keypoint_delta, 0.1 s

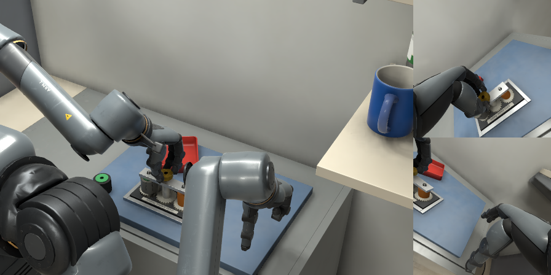R 109 765 788, 0 100 0, 52 0 86, 96, tips 17 -13 122, 29 106 123, 6 107 125, -13 40 67. L -77 780 952, 1 100 -1, -57 0 -82, 20, tips 17 -29 123, 25 -66 124, 6 -64 124, -14 -43 57. Camera 885, 1 59 81, 100 -1 0

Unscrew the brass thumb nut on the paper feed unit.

R500500500501500500501500500t500500500r500500500 L501499501520500508479500493t502486496i499508498m500506498r500500500
